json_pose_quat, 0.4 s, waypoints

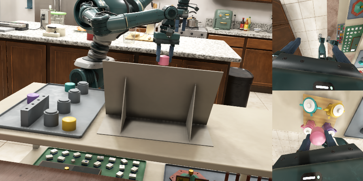R 508 -267 222, -1 0 -100, -75 -67 1, 46. L 372 282 310, 0 0 -100, 0 -100 0, 110. Base. Camera 1040 -1583 494, -43 85 -29, 88 47 8
{"right": {"position": [0.508, -0.267, 0.222], "rotation": [0.003, 0.913, -0.408, -0.003], "gripper": 0.046}, "left": {"position": [0.372, 0.282, 0.310], "rotation": [0.000, -1.000, 0.000, 0.000], "gripper": 0.110}, "base": [0.000, 0.000, 0.000]}

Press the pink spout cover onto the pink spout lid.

{"right": {"position": [0.539, -0.226, 0.192], "rotation": [0.001, 0.914, -0.407, -0.001], "gripper": 0.037}}
